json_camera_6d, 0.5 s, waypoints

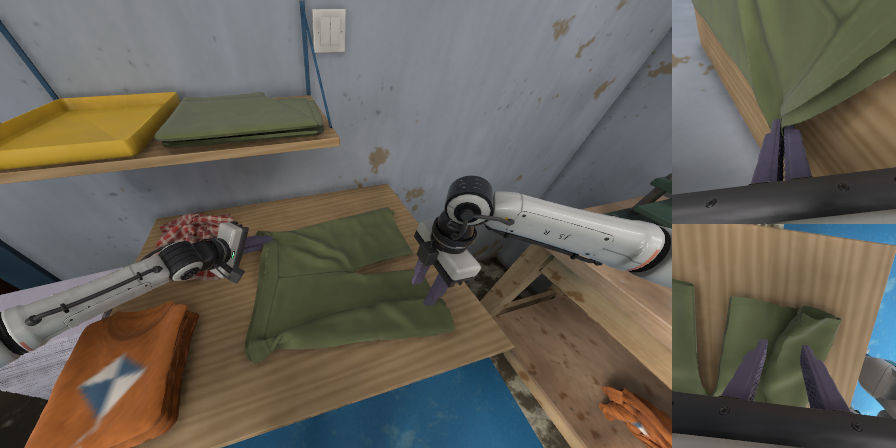R 205 153 523, 0 73 68, 23 66 -71, 45. L -211 50 680, 36 -8 93, -33 92 21, 3. Base. Head -6 43. Camera 1375, 0 -73 -68
{"right": {"position": [0.205, 0.153, 0.523], "rotation": [0.973, -0.156, 0.172, 0.232, 0.661, -0.714], "gripper": 0.045}, "left": {"position": [-0.211, 0.050, 0.680], "rotation": [0.874, 0.378, -0.304, -0.326, 0.922, 0.209], "gripper": 0.003}, "base": [0.000, 0.000, 0.000], "head": [-0.099, 0.750]}

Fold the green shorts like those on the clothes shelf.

{"right": {"position": [0.178, 0.182, 0.550], "rotation": [0.971, -0.168, 0.173, 0.241, 0.658, -0.713], "gripper": 0.045}, "left": {"position": [-0.211, 0.050, 0.680], "rotation": [0.875, 0.377, -0.304, -0.325, 0.922, 0.209], "gripper": 0.005}, "base": [0.000, 0.000, 0.000], "head": [-0.098, 0.750]}
